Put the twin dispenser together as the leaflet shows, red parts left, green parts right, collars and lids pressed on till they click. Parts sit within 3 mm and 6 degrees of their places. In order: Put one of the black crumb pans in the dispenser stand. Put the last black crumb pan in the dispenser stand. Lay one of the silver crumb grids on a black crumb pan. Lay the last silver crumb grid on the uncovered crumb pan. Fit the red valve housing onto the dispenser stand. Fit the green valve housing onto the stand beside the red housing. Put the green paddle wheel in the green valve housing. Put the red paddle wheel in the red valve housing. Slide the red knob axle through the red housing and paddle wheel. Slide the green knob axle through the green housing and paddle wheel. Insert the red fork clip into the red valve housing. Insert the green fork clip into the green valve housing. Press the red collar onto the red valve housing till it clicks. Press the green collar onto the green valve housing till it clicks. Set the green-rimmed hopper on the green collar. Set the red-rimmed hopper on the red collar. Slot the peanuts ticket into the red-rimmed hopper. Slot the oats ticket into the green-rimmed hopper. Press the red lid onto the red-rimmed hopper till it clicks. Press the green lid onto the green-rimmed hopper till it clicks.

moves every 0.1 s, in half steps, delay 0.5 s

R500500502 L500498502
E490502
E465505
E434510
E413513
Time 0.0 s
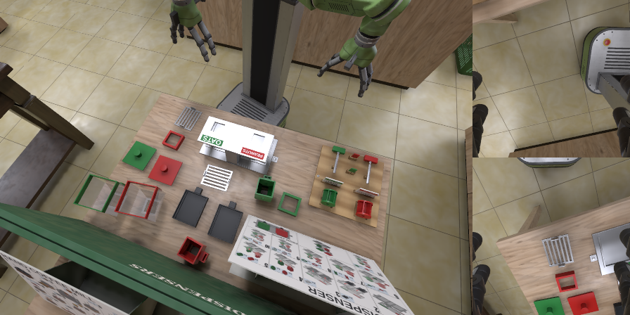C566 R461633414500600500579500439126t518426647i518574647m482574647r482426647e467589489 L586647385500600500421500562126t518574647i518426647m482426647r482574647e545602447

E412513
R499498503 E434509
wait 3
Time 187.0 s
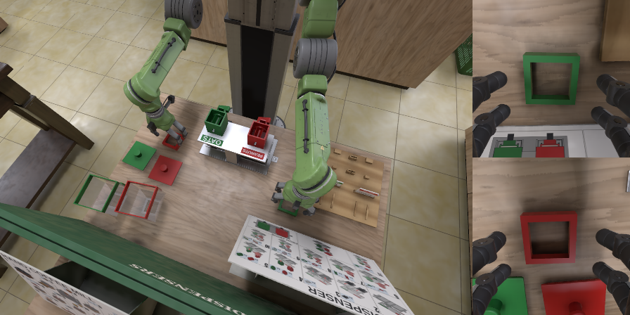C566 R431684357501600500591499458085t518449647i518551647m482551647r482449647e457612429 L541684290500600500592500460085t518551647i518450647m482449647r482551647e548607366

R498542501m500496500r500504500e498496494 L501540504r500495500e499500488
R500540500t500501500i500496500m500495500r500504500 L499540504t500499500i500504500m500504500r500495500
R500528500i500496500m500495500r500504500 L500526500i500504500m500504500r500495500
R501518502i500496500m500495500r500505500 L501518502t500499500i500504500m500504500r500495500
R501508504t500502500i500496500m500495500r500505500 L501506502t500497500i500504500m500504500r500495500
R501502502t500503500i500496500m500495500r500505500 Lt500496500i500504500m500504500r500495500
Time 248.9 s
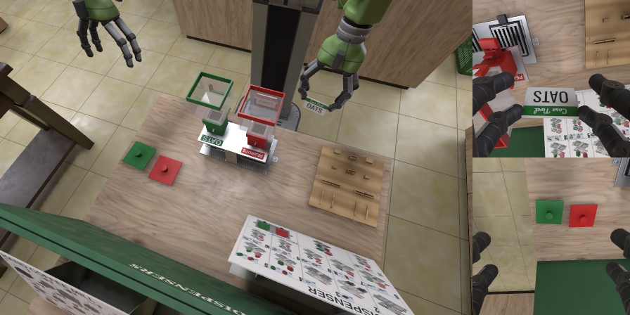C566 R409609380491595471594498465114t519434647i518565647m482565647r482435647e466585444 L550614348487597478586500449070t519543646i518457646m482464647r482535648e579592425

L422520579489492507500
L409518569491494507500
L399516557493496506500
L392514546493496504500
L386512531493496504500
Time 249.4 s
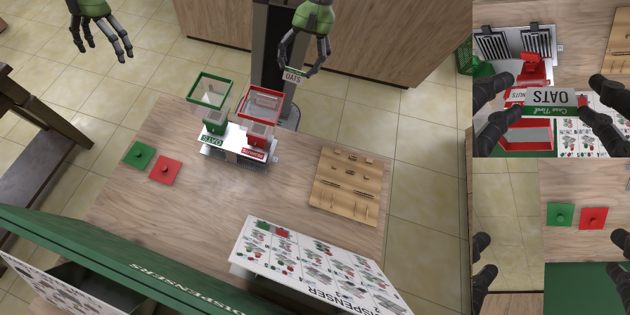C566 R405609383489595471594500466114t519434647i518565647m482565647r482435647e464586444 L538615371484593467590501457070t519543646i518457646m482464647r482535648e589595442

R501498502 L384510517495498504500
L388506493495500504500
L399504472
L426502458497500503500
L457500456
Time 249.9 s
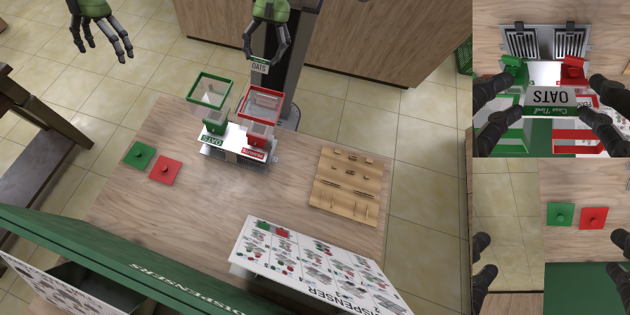C566 R406609382489595471594500465114t519434647i518565647m482565647r482435647e465586444 L514620385483589459593500462070t519543646i518457646m482464647r482535648e593597434

L481498470
hold
hold
Le484532494
Le482530497
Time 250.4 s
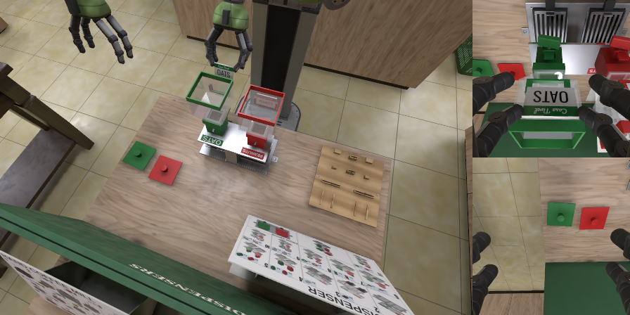C566 R405609383489595471594500465114t519434647i518565647m482565647r482435647e465586444 L489622380483588455593499463070t519543646i518457646m482464647r482535648e570597427

Le484526494
hold
hold
R504498501 L504498501
R506496500 L506498500
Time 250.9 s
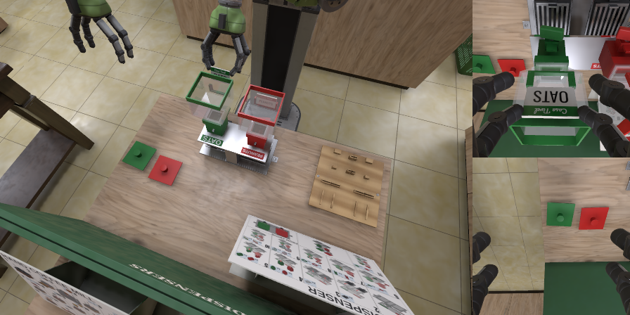C566 R406609383489595471594500466114t519434647i518565647m482565647r482435647e465586444 L488621377482587455593500463070t519543646i518457646m482464647r482535648e567598425

hold
hold
L502500501
hold
L499502496
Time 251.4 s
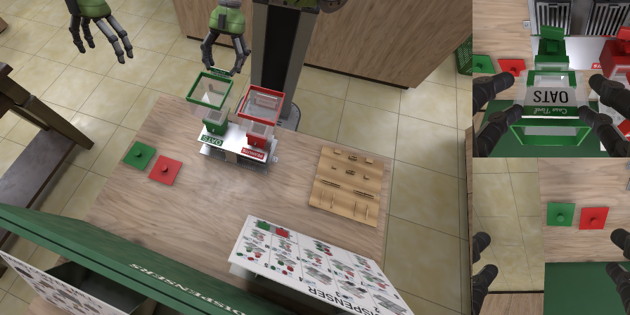C566 R405609382489595471594500465114t519434647i518565647m482565647r482435647e465586444 L488622377482588455593500463070t519543646i518457646m482464647r482535648e567598425

L497506488498500499500
L495508483
L496510485498500501500
L500510492
L502510499
L502510501
L502508501502500499500
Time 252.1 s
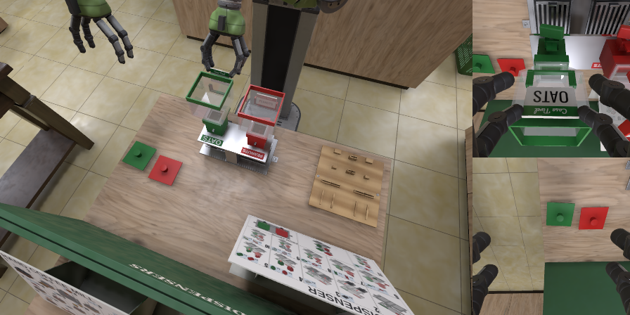C566 R406609382489595471594500465114t519434647i518565647m482565647r482435647e465586444 L487622376482587455593500463070t519543646i518457646m482464647r482535648e566598425

L502504501
L502502501
Le488522495
hold
Le489516497
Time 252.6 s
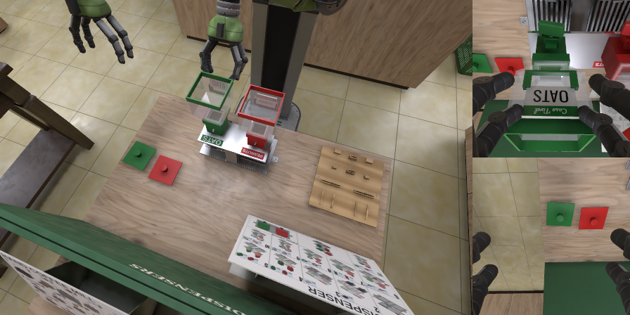C566 R406609382489595471594500466114t519434647i518565647m482565647r482435647e465586444 L486625373482587454593499463070t519543646i518457646m482464647r482535648e566599424

Le491510498
Le493508496
Re500498500 Le495508497
hold
hold
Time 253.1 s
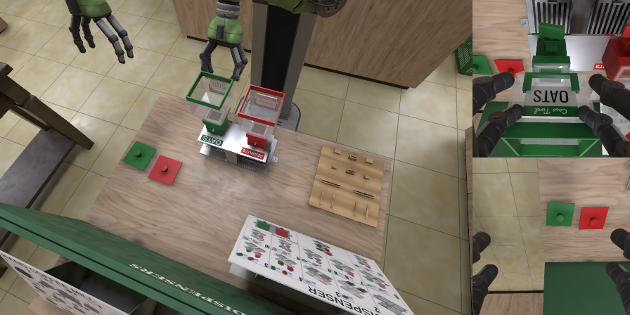C566 R406609382489595471594500465114t519434647i518565647m482565647r482435647e465586444 L486626374483588455593500463070t519543646i518457646m482464647r482535648e565601424

hold
Lm500491500r500511500
Lm500487499r500517499
Lm500483499r500518499
Lm500493499r500508499
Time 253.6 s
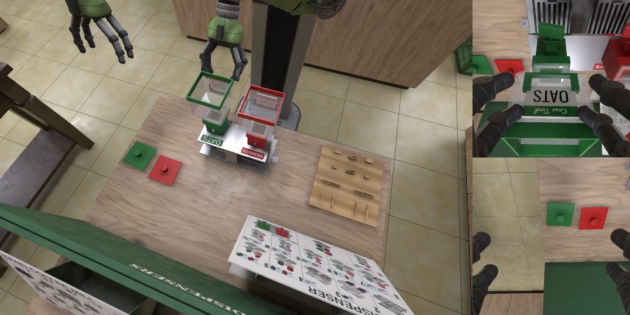C566 R406609382489595471594500465114t519434647i518565647m482565647r482435647e465585444 L486626374483588455593499463070t519543646i518457646m482464647r482535648e564602424

Lm500502500r500496500
Lm500507500r500492500
Lr500493500
hold
Lr500498500
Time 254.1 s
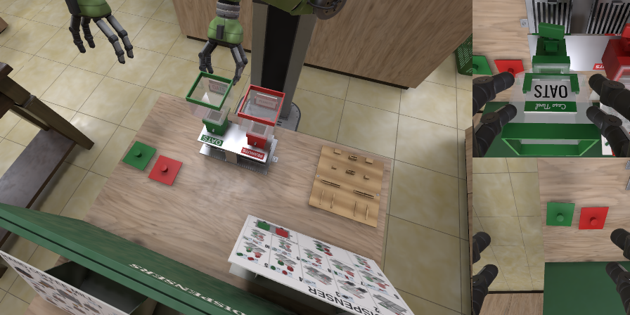C566 R406609382489595471594500465114t519434647i518565647m482565647r482435647e465585444 L486626374483588455593499463070t519543646i518457646m482454647r482549647e564602424

hold
hold
L513496523e515488508
L522490544e527490513
L529480538500500500500
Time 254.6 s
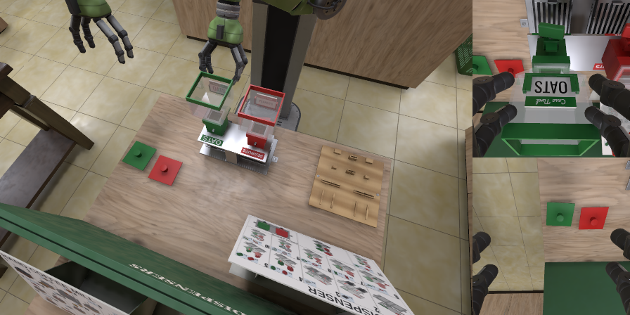C566 R406609382489595471594500466114t519434647i518565647m482565647r482435647e465585444 L486626374483588455593499463070t519543646i518457646m482457647r482543647e564602424

L535472513501498498500
L541454474
L546440442499496496500
L547432421
L545432415499498496500
L539436408
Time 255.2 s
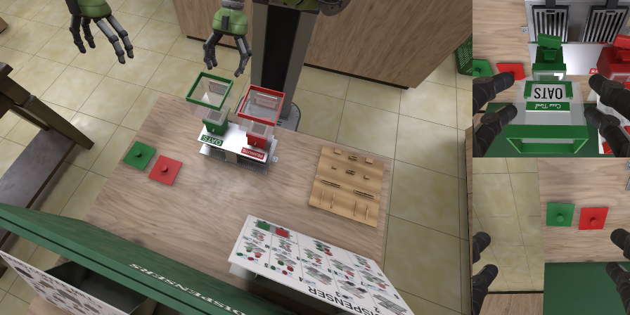C566 R406609383489595471594500466114t519434647i518565647m482565647r482435647e465585445 L490623380483588455593499463070t519543646i518457646m482457647r482543647e569601426

L529440403498498499500
R502498501 L513454395
L499468390
L496480387499502502500
L499484390
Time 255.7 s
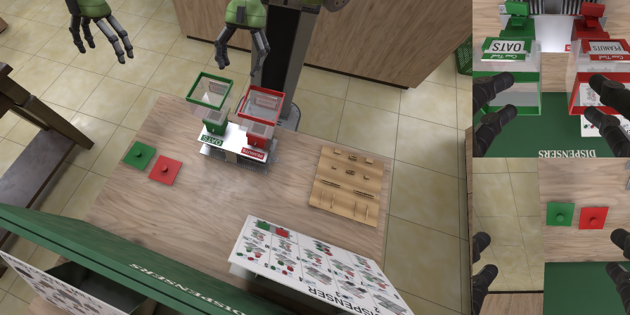C566 R406609382489595471594500466114t519434647i518565647m482565647r482435647e465585444 L501608363486588455594497465070t519543646i518457646m482457647r482543647e568596423

L509488411499502504500
Re499498498 L514490436499502504500e490496457
L512494468499502504500
hold
hold
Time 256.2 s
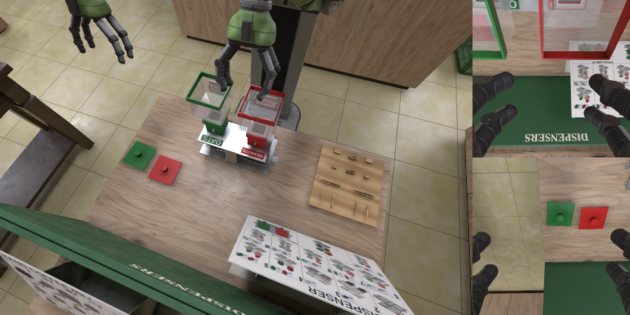C566 R406609382489595471594500465114t519434647i518565647m482565647r482435647e465585444 L503599335485588455594497465070t519543646i518457646m482457647r482543647e558589408

hold
hold
hold
hold
L501500502
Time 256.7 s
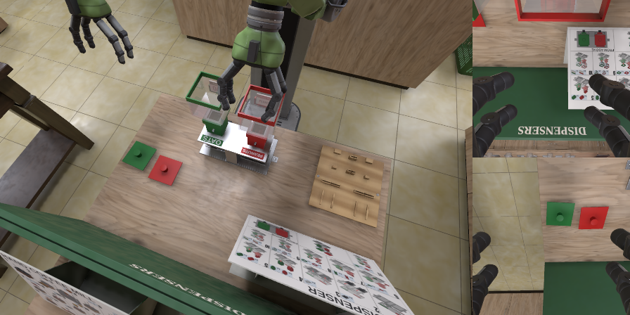C566 R406609382489595471594500465114t519434647i518565647m482565647r482435647e465585445 L504598323483588456593500463070t519543646i518457646m482457647r482543647e555587399

hold
hold
L502498501
hold
B503497500
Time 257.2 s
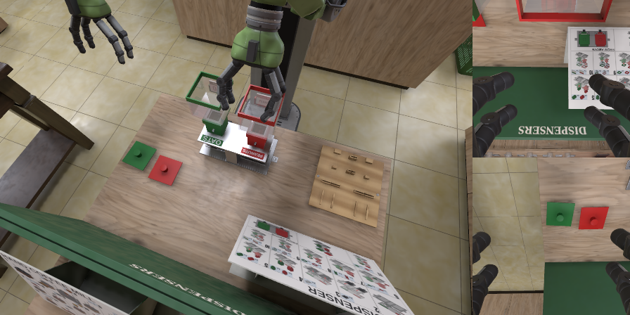C566 R406609382489595471594500466114t519434647i518565647m482565647r482435647e465585445 L504598323483588455593500464070t519543646i518457646m482457647r482543647e555588399

B511487500
B522475500
B529466500
B531464500
B527469500
B517481500
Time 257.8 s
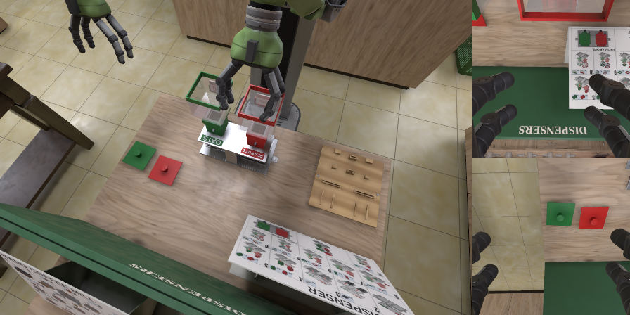C566 R405609382489595471594500465114t519434647i518565647m482565647r482435647e465585444 L503598323483588455593500464070t519543646i518457646m482457647r482543647e555588399

hold
hold
hold
hold
hold
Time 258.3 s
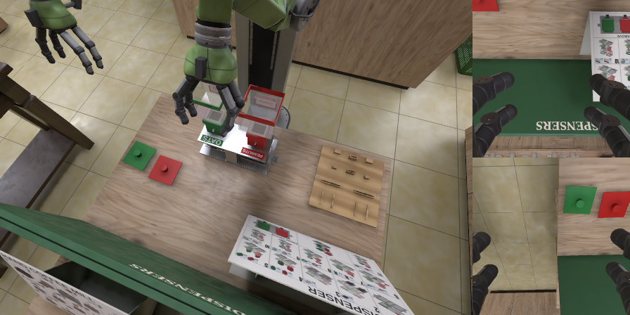C566 R381611373491595472594499466114t519434647i518565647m482565647r482435647e444585437 L479599314484588456593499464070t519543646i518457646m482457647r482543647e534588391

hold
hold
hold
hold
hold
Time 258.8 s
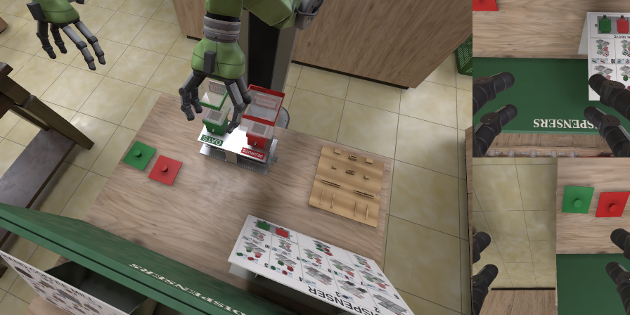C566 R388608375488595471594501466114t519434647i518565647m482565647r482435647e445585437 L486597316482587455593500464070t519543646i518457646m482457647r482543647e535588392

R524514489502500499500t500503500i500497500m500497500r500503500 L509496504
R531542471506500498500t500508500i500492500m500491500r500509500
R541568453508500498500t500511500i500488500m500488500r500512500
R549576445507500496500t500510500i500488500m500488500r500512500
R557580443507500496500t500507500i500488500m500488500r500512500
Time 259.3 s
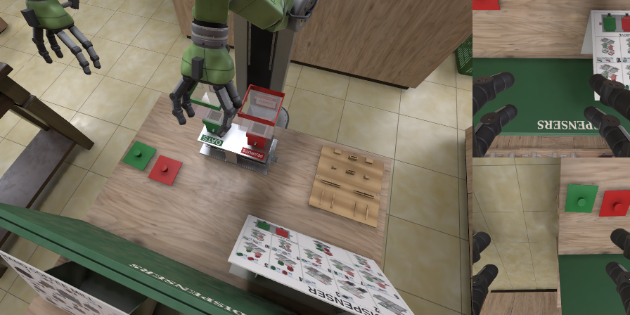C566 R384609374489595471594500465114t519434647i518565647m482565647r482435647e444585437 L482598315483588455593499464070t519543646i518457646m482457647r482543647e534588391

R560580446506500498500t500505500i500488500m500488500r500512500
R565580449504498499500t500505500i500488500m500488500r500512500
R564578447503498497500t500506500i500488500m500488500r500512500
R564580445505498496500t500508500i500488500m500488500r500512500
R561580442505498496500t500509500i500488500m500488500r500512500
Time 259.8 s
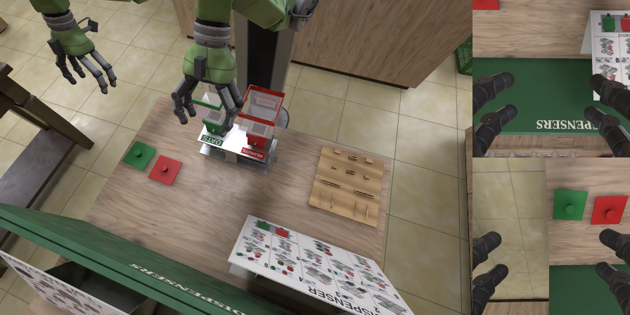C566 R394623364492597477594500465090t519446647i518552647m482552647r482448646e447589434 L482598315483588455593500464070t519543646i518457646m482457647r482543647e534588391

R560580440506498498500t500509500i500490500m500490500r500510500
R560578440506500498500t500511500i500495500m500495500r500505500
R561578442506502498500t500512500i500496500m500497500r500504500
R559578444506502498500t500501500m500498500
R553582450508502498500t500508498i500484496m500485496r500515496
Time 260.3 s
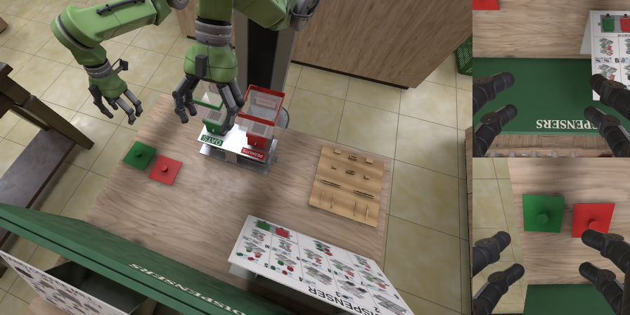C566 R411646349495598483594499467060t519457647i518533647m482533647r482467647e451596427 L483598315483588455593500464070t519543646i518457646m482457647r482543647e534588391

R544586457508502498500t500503500i500499500m500499500r500501500
R529576471t500505500
R515558486502500499500t500502501r500493502
R505532496
hold
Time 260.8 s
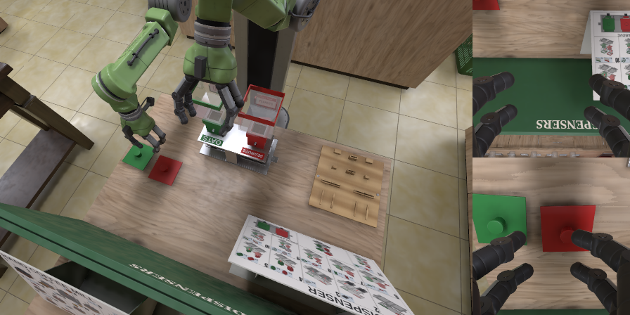C566 R424665335496599490594500466043t519468647i518527647m482527647r482474647e452597416 L483598315483588455593500464070t519543646i518457646m482457647r482543647e534588391

Ri500501500
hold
hold
hold
hold
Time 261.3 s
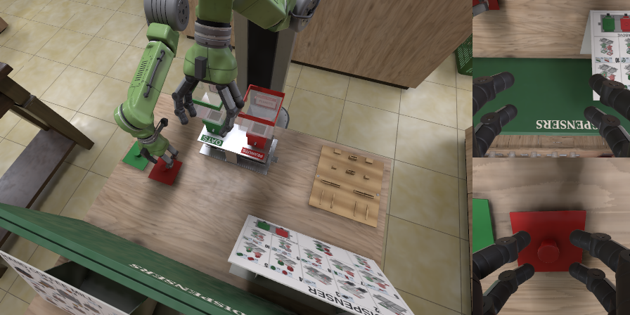C566 R430681330497600494594501466036t519473647i518526647m482526647r482474647e452595405 L483598315483588455593500464070t519543646i518457646m482457647r482543647e534588391

hold
R499498502
hold
R499498502
hold
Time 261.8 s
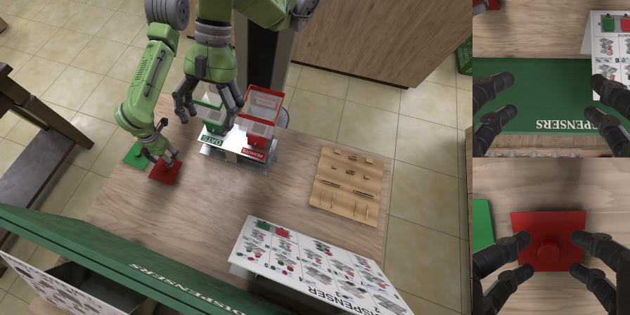C566 R430681330497600494594501466037t519474647i518526647m482526647r482474647e452596405 L483598315483588455593500464070t519543646i518457646m482457647r482543647e534588391

hold
hold
R498518499499500498500
R495536497
R496546499
R500544500
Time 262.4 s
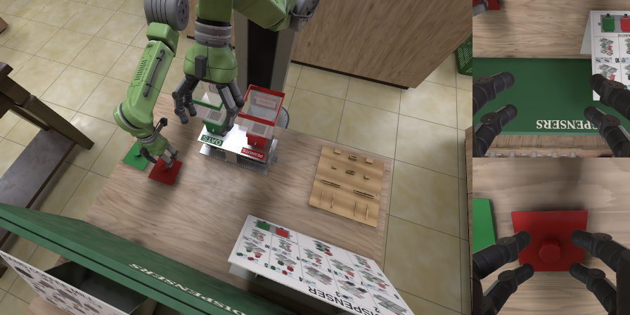C566 R429681330497600494594501466037t519474647i518526647m482526647r482474647e452596405 L483598315483588455593500464070t519543646i518457646m482457647r482543647e534588391

R501534504
R503520503
R503508503
hold
hold
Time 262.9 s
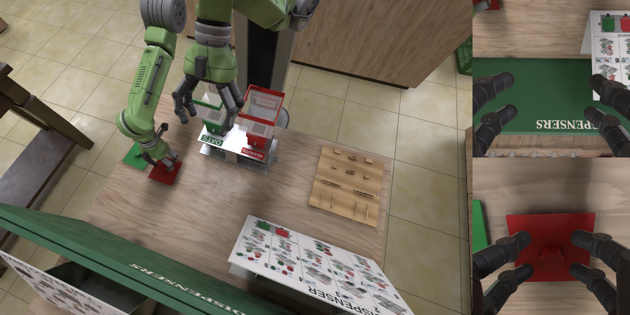C566 R428689329498600494594500466037t519474647i518526647m482526647r482474647e450594400 L483598315483588455593500464070t519543646i518457646m482457647r482543647e534588391

hold
Rm500490500r500508500
Rr500511500
Rm500489500r500511500
Rm500493500r500508500
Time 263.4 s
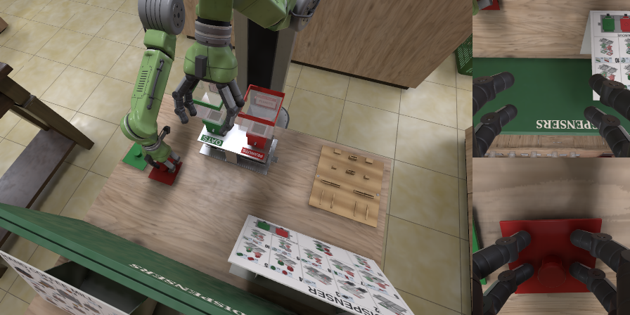C566 R428692329498600493594500466037t518474647i518526646m482526647r482474647e450594399 L483598315483588455593500464070t519543646i518457646m482457647r482543647e534588391

Rm500492500r500506500
Rm500488498r500510498
Rm500486497r500513497
R501502504m500495498r500505498
Rm500493496r500508497
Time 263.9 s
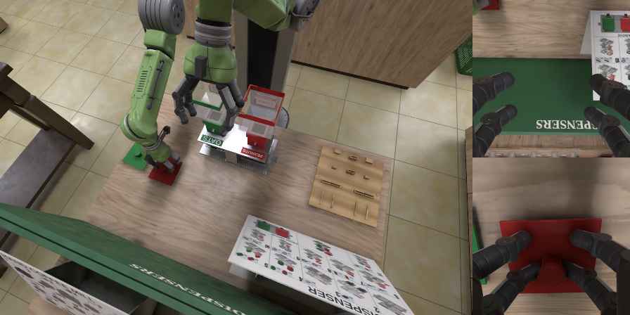C566 R428692329498600494594500466037t518473647i518526646m482518647r482482647e450594399 L483598315483588455593500464070t519543646i518457646m482457647r482543647e534588391

Rm500492496r500511495
Rm500490495r500513494
Rm500486494r500516493
R501500504m500483493r500518493
R503494503
R503486503
R502472501m500494499r500504499
R501464504m500490499r500507499
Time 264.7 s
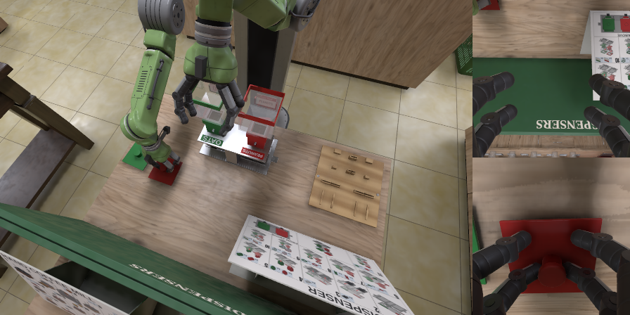C566 R428692329498600494594500466037t518474647i518527646m482517647r482484647e450594399 L483598315483588455593500464070t519543646i518457646m482457647r482543647e534588391

R501462504m500488498r500509498
R501468504m500486497r500512497
R501480502m500483494r500516495
R501492502m500483493r500518493
hold
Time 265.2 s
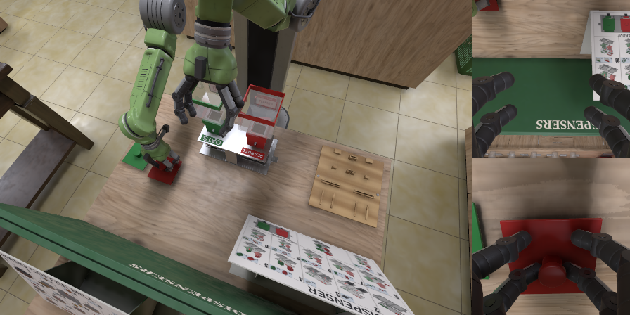C566 R428689329498600493594500466037t518474647i518527647m482517647r482484647e450595401 L483598315483588455593500464070t519543646i518457646m482457647r482543647e534588391

hold
R515476496502502499500m500497498 L531498500
R532450489501502498500m500496496 L563498497
R547424481503502497500 L596498494
R557414480505502496500m500489495 L614498493
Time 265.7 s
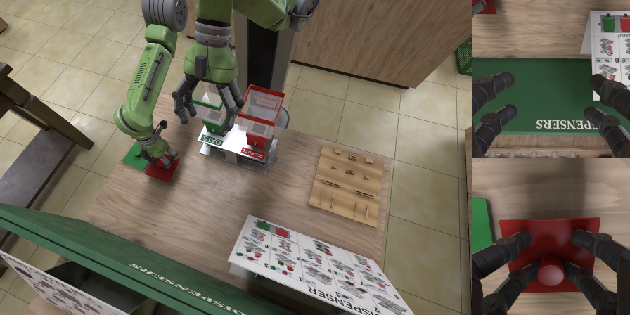C566 R428684329498600493594500466037t518474647i518527647m482515648r482483648e451595403 L483598315483588455593500464070t519543646i518457646m482457647r482543647e534588391

R560404477m500487496r500512495 L622498491
R561404479505500496500 L622500489
R559406480 L620500490
R559406480503500497500 L618498490
R562404483e523460479 L618498490
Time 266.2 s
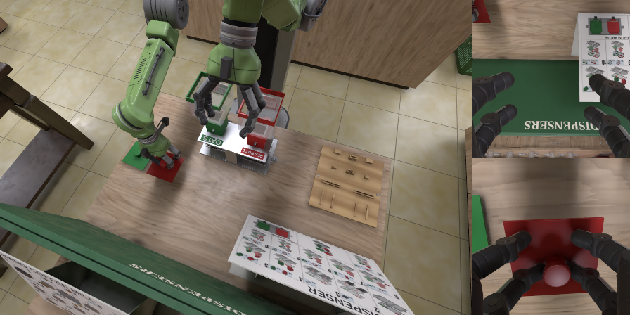C566 R436671326500600496593499464037t518474647i518527647m482521648r482488647e454591402 L499598314482588455593500463070t519543646i518457646m482457647r482543647e543590394

R563402487504500499500e526458480 L618498490e534504495
R566404492502498499500e514470484 L620498492e533504491
R567406496501496502500 L618498492
R568408500499496504500 L618498492
R570408506497496505500 L612498492
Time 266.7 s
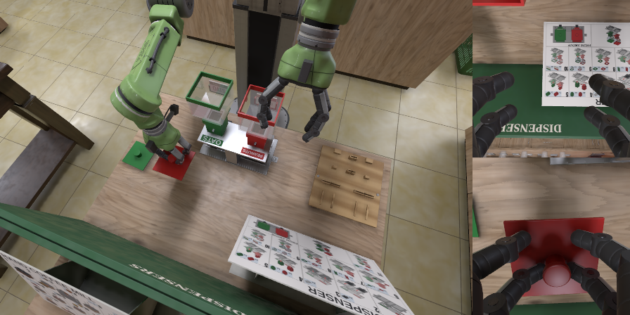C566 R450650321501600498593498464037t518474647i518527647m482521648r482488647e459583399 L527598311482588455593500463070t519543646i518457646m482457647r482543647e552591397

R572414513497494505500 L592498494
R576420521495494505500 L567498496
R580424528495494505500e539456520 L535496501e511500493
R583432537497496505500
R586444547497498503500
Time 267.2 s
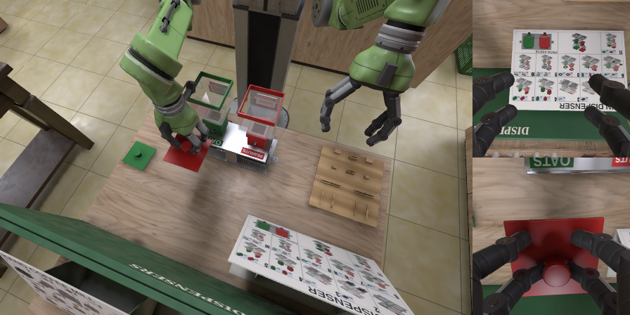C566 R467626319499600497594500466037t518474647i518527647m482521648r482488647e466575397 L558598308482588455593501463070t519543646i518457646m482457647r482543647e561591396

R590458554
R591470560e535494530
R592482564501504498500e533502528 L499498502
R588502565503506495500e529512531
R580514563503506495500e523512531
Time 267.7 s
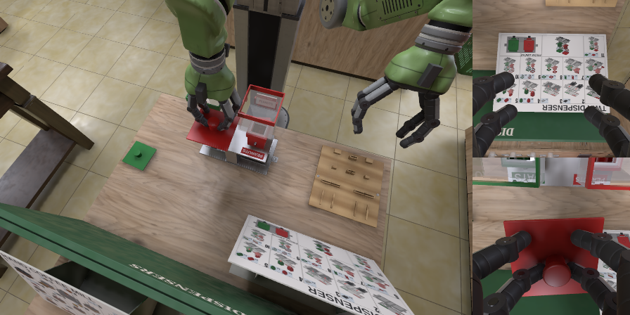C566 R487607325494600493595504470037t518474647i518527647m482521648r482488647e476565402 L570598307482588455593500463070t519543646i518457646m482457647r482543647e566590394

R557530549505506495500e515518523
R531536531
R512526513
hold
hold
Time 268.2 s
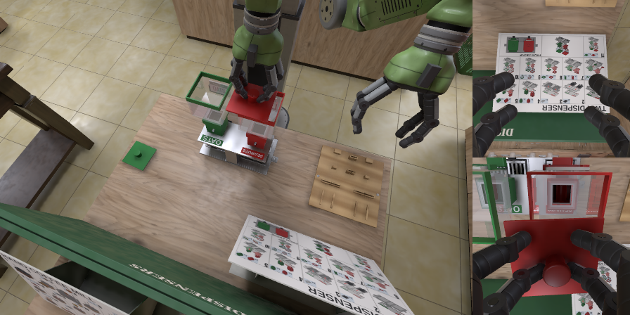C566 R510603340495600492595502468037t518474647i518527647m482521648r482488647e484564412 L570598307483588455593500464070t519543646i518457646m482457647r482543647e566590394

hold
hold
hold
R498498507 L497496505
L495496505
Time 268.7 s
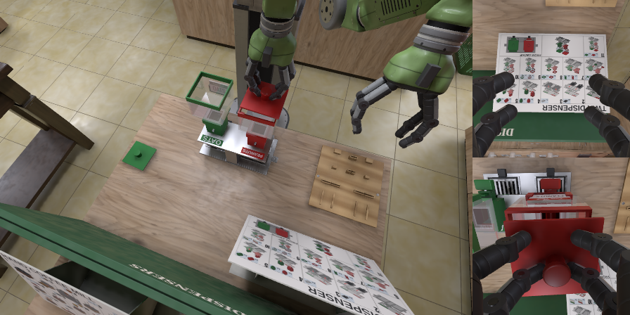C566 R516608345497600494594501466037t518474647i518527647m482521648r482488647e486568415 L570598307483588455593500464070t519543646i518457646m482457647r482543647e566591393

hold
L497498503
hold
hold
R495498505500500494500
R492498508501500489500
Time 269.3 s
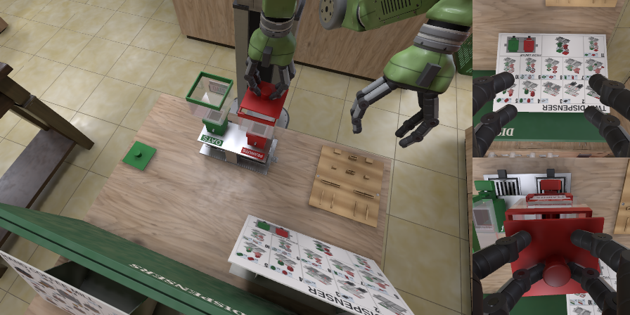C566 R516608345497600494594501466037t518474647i518527647m482521648r482488647e486568416 L569597307483588455593500464070t519543646i518457646m482457647r482543647e566590394

R488498509503502489500
R489500507504502491500
R493506504500500494500
R497514503
R499516502500500500500
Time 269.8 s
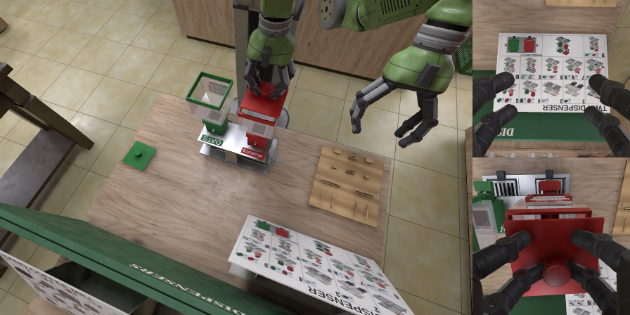C566 R516608345499600494594499466037t518474647i518527647m482521648r482488647e486568416 L569597307483588455593500464070t519543646i518457646m482457647r482543647e566590393

R499514504
R499512504
R497512505
R497510503
R499510502
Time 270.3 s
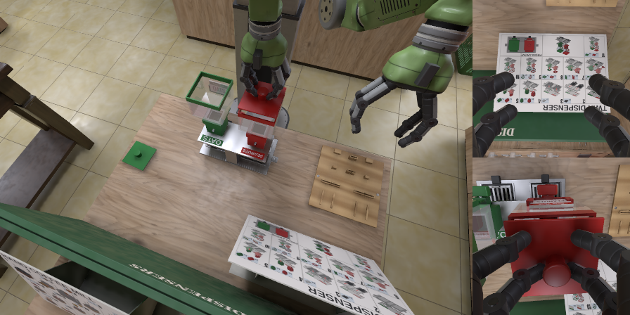C566 R515611346505600496593494465037t518474647i518527647m482521648r482488647e483570417 L569597307483588455593500464070t519543646i518457646m482457647r482543647e566590393

hold
hold
R499508504
R499512502
R499518502
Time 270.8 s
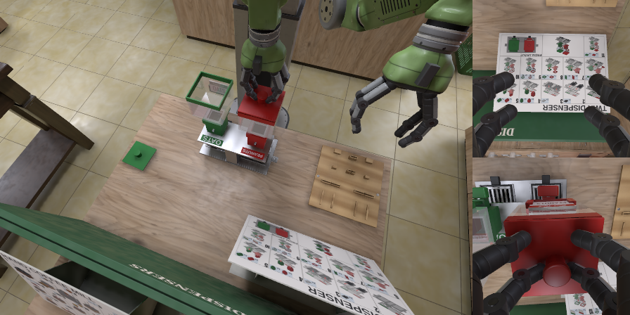C566 R515614346505600496593494465037t518474647i518527647m482521648r482488647e483572418 L569597307483588455593500464070t519543646i518457646m482457647r482543647e566590393

R499522504
R499526504
R499530502
hold
R499528504
R499520504
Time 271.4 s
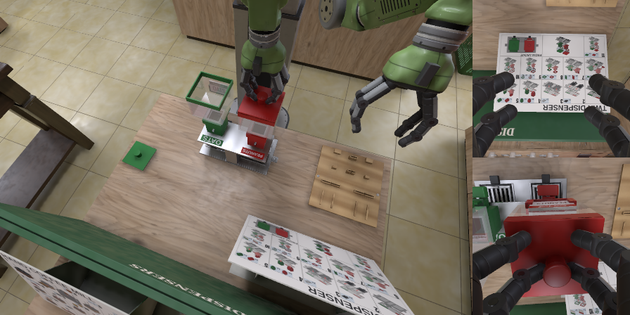C566 R515614346505600495593494465037t519474646i518527647m482521648r482489646e483572417 L569597307483588455593500464070t519543646i518457646m482457647r482543647e566590393

R499510504
R499502502
R499496502
R499492504
R500490506
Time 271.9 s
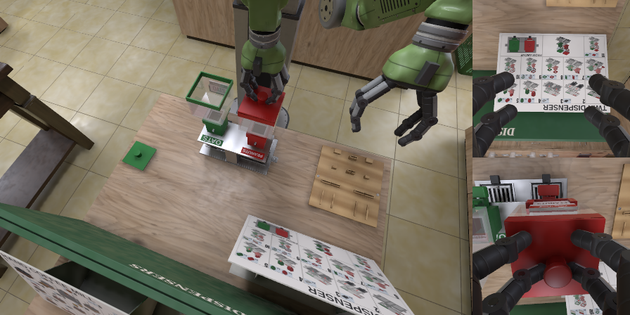C566 R515614346504600495594494465036t519475646i518527647m482521648r482489646e483572417 L569597307483588455593500464070t519543646i518457646m482457647r482543647e566591393

hold
hold
hold
hold
R498500501
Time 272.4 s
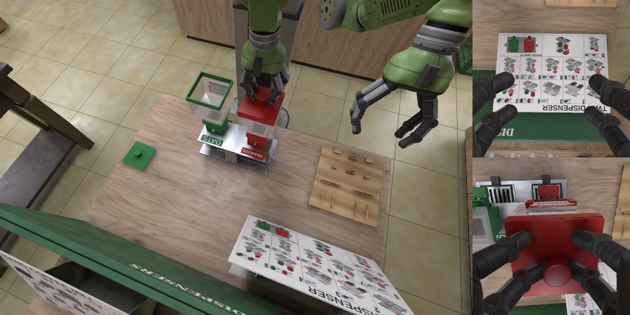C566 R515614346505600496593494465037t519474647i518527647m482521648r482488647e483572417 L569598307483588455593500464070t519543646i518457646m482457647r482543647e566591393

R499504502
hold
R499500504
hold
hold
Rm500506500r500490500
